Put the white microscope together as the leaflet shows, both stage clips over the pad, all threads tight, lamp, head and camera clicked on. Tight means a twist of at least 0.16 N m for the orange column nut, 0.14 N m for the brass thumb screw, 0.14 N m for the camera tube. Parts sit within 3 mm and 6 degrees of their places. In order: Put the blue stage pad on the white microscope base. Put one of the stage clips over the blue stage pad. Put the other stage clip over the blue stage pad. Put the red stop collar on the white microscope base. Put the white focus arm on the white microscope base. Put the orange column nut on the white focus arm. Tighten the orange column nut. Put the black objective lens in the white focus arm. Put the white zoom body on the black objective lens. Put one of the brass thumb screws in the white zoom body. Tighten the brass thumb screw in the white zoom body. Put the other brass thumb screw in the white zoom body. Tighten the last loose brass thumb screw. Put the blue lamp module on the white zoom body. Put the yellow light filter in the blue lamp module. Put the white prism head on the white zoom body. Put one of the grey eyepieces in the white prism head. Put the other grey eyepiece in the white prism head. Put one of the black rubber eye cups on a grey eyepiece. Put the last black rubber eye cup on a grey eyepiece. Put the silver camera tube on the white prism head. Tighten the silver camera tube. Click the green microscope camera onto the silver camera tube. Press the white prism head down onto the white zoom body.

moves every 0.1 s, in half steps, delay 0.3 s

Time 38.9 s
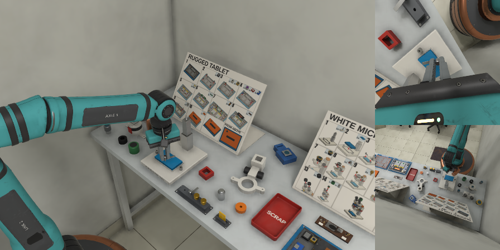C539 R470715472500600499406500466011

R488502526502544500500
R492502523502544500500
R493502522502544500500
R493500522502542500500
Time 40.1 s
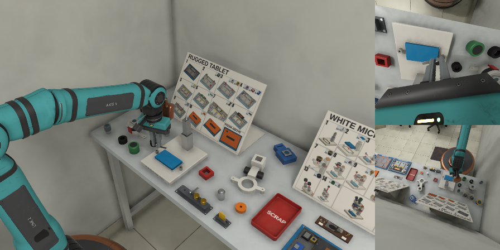C539 R462715489500600500410500543011

R495508513500530500500
R497520510500524500500
R498534507500516500500
R500538503
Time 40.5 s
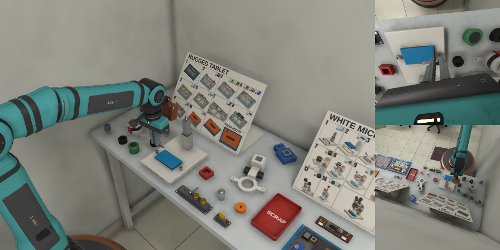C539 R461716493500600500422500562011

R500532500
R500520500
hold
hold
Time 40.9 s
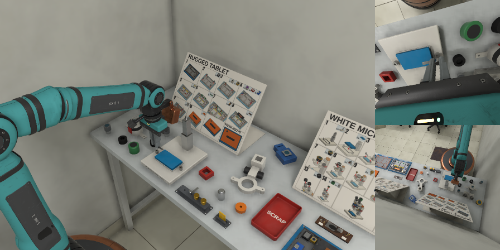C539 R461721494500600500428500569011

hold
hold
R500500494
R500500494501502501500
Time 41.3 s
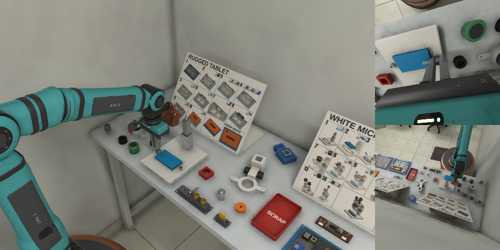C539 R461723495500600500428500569011

R502502493
R500502494
R500502494500500500500
hold
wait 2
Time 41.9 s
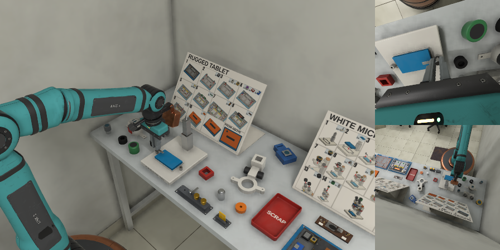C539 R461724494500600500428500570011

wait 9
R500498500
hold
R500500500
R499502499
R500504497
